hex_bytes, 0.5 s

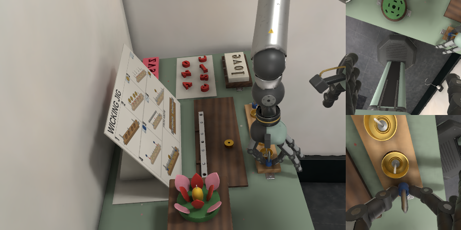R 176 764 697, 5 100 -2, 97 -5 -23, 13, tips 0 -16 145, 23 86 142, 0 15 146, -23 79 145. L 268 465 494, 0 100 0, -22 0 98, 126, tips 0 76 145, 23 -74 147, 0 -74 147, -23 -74 147. Base. Camera 800, -8 63 77, 99 12 0

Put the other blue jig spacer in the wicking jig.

802804816800800800E168007898298008008008008B4843800800800800800800800800800000800800800800800800800800800800800800800800800
